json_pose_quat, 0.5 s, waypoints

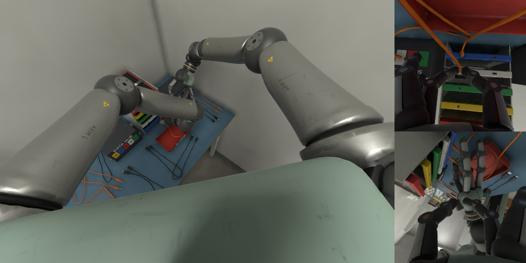R 615 3 212, -46 56 -69, -29 -83 -48, 9, tips 0 -14 145, 23 102 130, 0 13 147, -23 102 129. L 606 82 92, 65 46 -61, -58 81 -1, 2, tips 0 11 143, 23 -78 145, 0 -9 146, -23 -78 145. Base. Camera 121 -13 754, 47 -9 -88, -19 -98 0
{"right": {"position": [0.615, 0.003, 0.212], "rotation": [0.285, -0.916, 0.076, 0.273], "gripper": 0.009, "thumb": [0.000, -0.014, 0.145], "index": [0.023, 0.102, 0.130], "middle": [0.000, 0.013, 0.147], "ring": [-0.023, 0.102, 0.129]}, "left": {"position": [0.606, 0.082, 0.092], "rotation": [0.423, -0.278, 0.853, 0.131], "gripper": 0.002, "thumb": [0.000, 0.011, 0.143], "index": [0.023, -0.078, 0.145], "middle": [0.000, -0.009, 0.146], "ring": [-0.023, -0.078, 0.145]}, "base": [0.000, 0.000, 0.000]}

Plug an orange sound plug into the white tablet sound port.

{"right": {"position": [0.616, 0.004, 0.212], "gripper": 0.010, "thumb": [0.000, -0.014, 0.144], "index": [0.023, 0.103, 0.129]}, "left": {"position": [0.614, 0.087, 0.092], "rotation": [0.424, -0.277, 0.852, 0.132], "gripper": 0.000, "thumb": [0.000, -0.004, 0.136], "middle": [0.000, 0.013, 0.134]}}
